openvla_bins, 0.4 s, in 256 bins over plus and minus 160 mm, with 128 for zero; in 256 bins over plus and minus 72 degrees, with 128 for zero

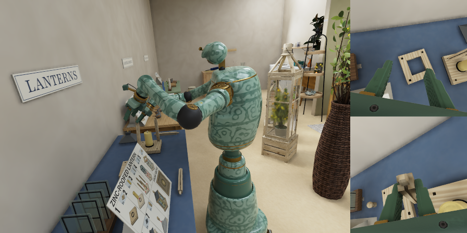R -267 36 1365, -60 79 -10, 3 14 99, 21. L -233 -2 977, -50 69 52, 42 -33 84, 52. Base. Camera 689, -10 -94 -33

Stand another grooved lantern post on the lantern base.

113 112 176 156 123 131 1 128 128 128 128 128 128 120 128 128 128
